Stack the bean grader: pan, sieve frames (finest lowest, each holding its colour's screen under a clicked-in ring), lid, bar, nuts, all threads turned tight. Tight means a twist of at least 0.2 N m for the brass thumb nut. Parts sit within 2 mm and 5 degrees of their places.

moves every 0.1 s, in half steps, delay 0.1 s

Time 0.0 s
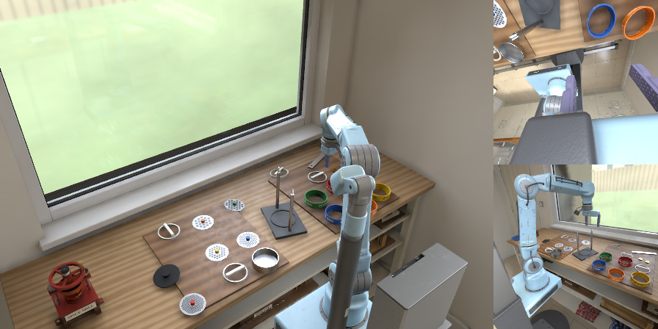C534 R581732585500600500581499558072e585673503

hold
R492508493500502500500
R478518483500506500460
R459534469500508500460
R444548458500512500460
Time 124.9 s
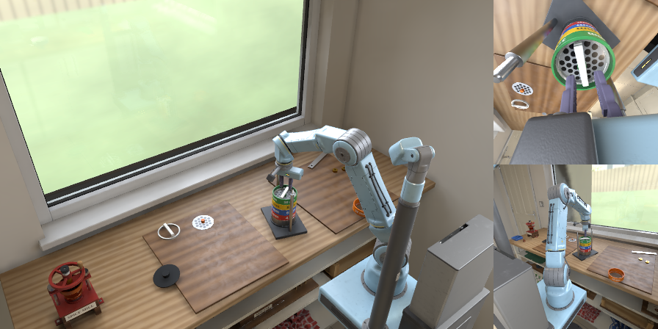C534 R540764599500600500591500458026e589683541

R490424547
R490446539
R494470525
R496486513
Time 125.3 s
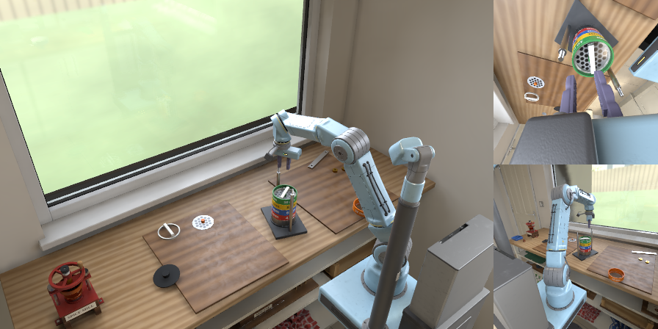C534 R538748609500600500591500458026e588685545

hold
hold
hold
B500501500
B500505500
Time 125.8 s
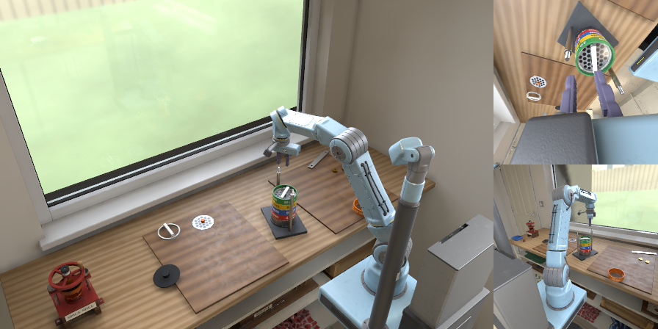C534 R537746611500600500591500458026e587686546

B500514500
B500524500
B500534500
B500542500
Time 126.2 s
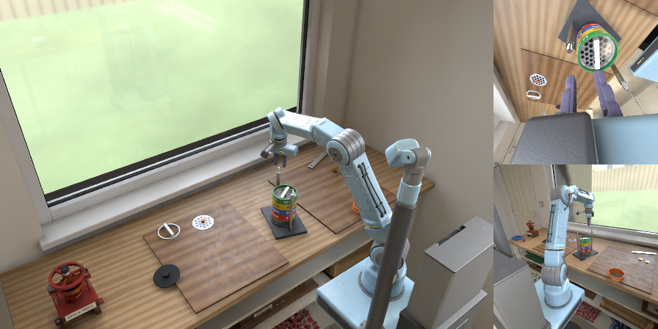C534 R534746608500600500591500458026e583686543

B500549500
B499555501
B499559501
B500564500
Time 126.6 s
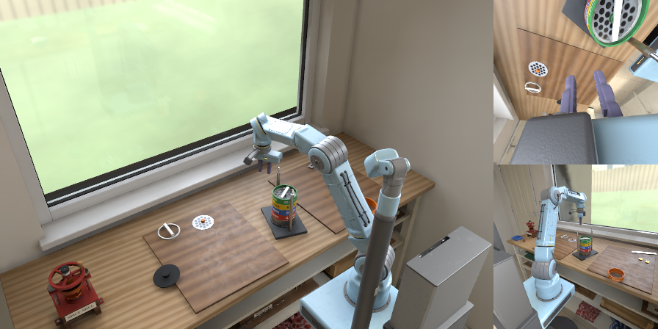C534 R516746595500600500591500458026e566686531

B500566500
B500566500
B500563500
B499561500
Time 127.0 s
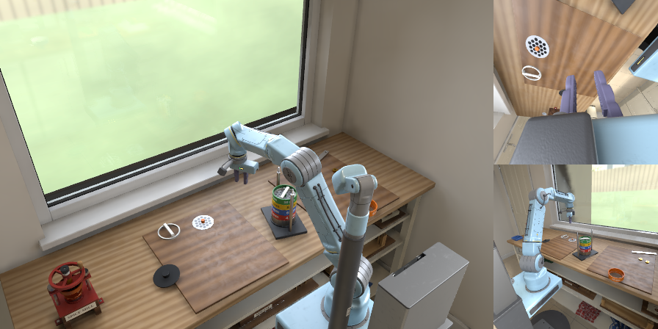C534 R492746578500600500591500458026e542686514

B499558500
B500552500
B500545500
B500537501
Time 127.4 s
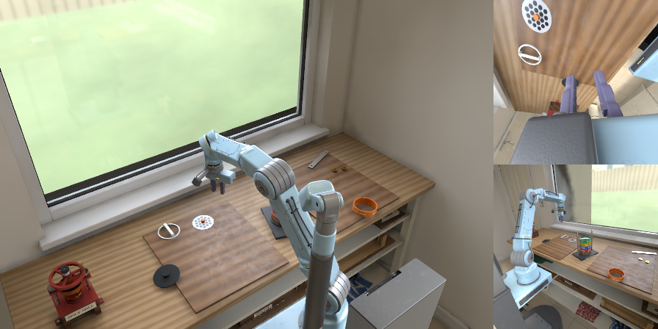C534 R472746564500600500591500458026e522686499

B500528501
B500518500
B500509500
hold
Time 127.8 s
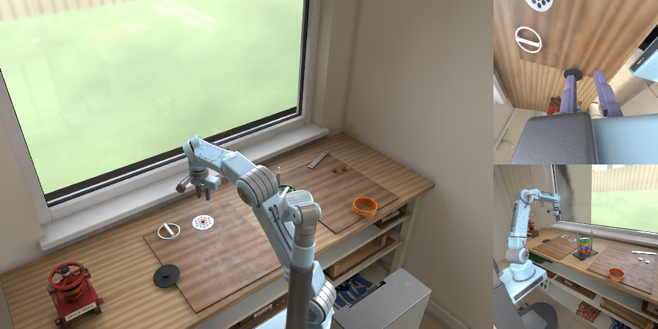C534 R461746556500600500591500459026e511686492

R502500501
hold
hold
R496518511
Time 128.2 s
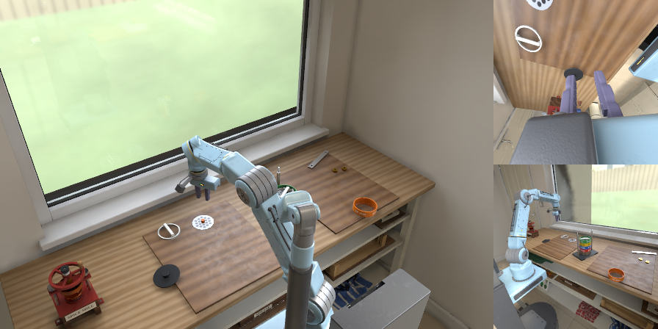C534 R461746556500600500591500459026e511686491

R494540527
R490566547
R487578557
R485588562
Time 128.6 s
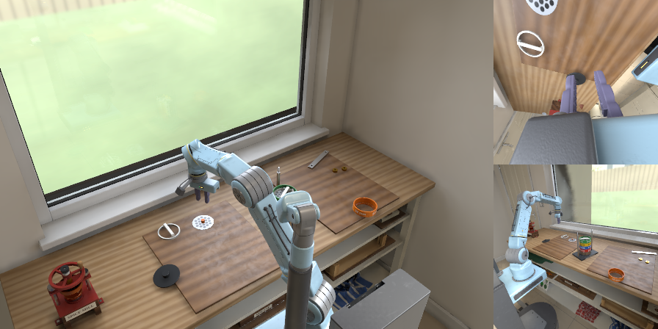C534 R459754561500600500591500459026e507689496

R484588564
R486590565
R486590565
R485588562
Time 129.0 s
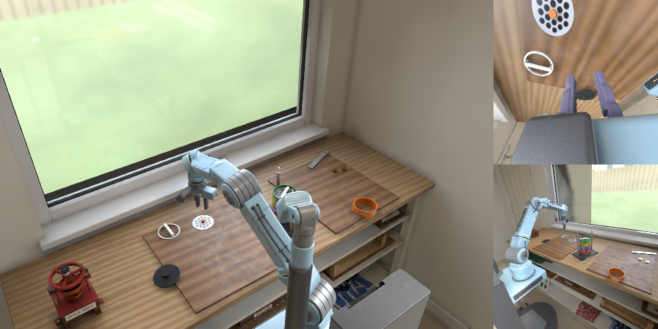C534 R456774575500600500591500459026e499701509

R485590562
R486588559
R489580551
R491562535
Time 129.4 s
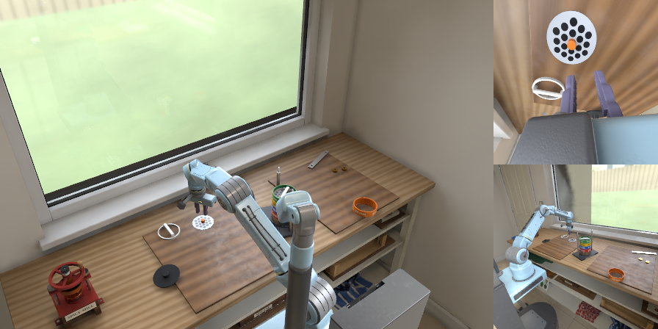C534 R453793588500600500591500459026e493717521

R495540517
R501516504
R501506502500502500500
R500500500
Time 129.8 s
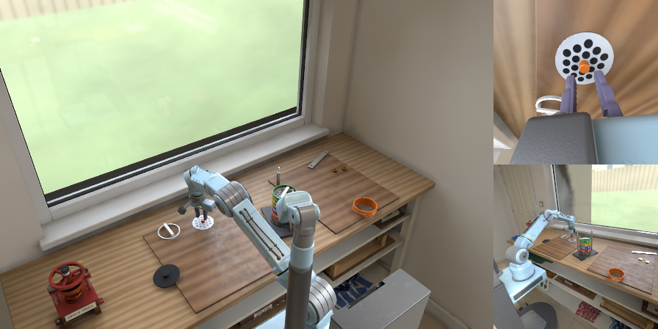C534 R452803593500600500591500459026e491725526

hold
hold
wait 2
R506504502
R510510503
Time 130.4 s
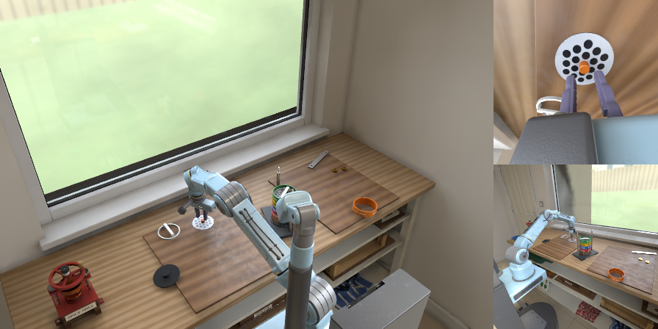C534 R452803593500600500591500458026e491725526

R508516502
R502520501
R500522500
R500520500500498500474
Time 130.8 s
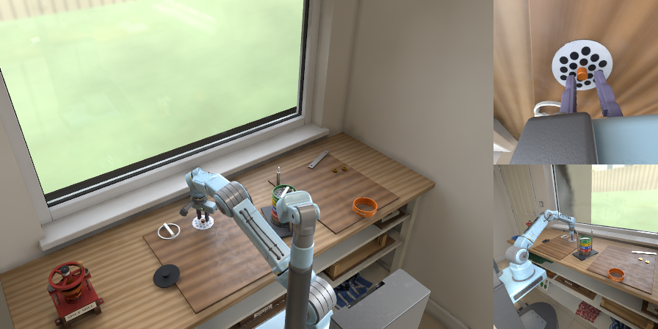C534 R454806594500600500591500458026e491726527

R502512499
R505502497
hold
hold
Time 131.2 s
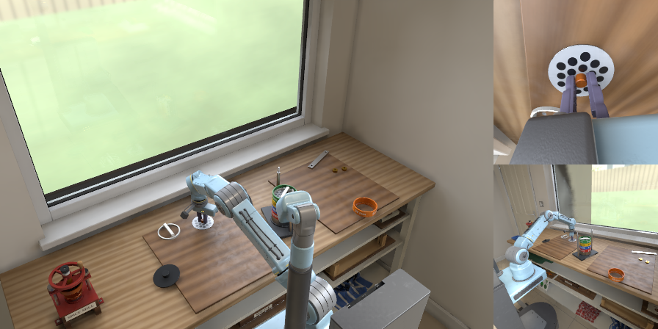C534 R454809594500600500591500459015e491726527

hold
hold
hold
R504478501
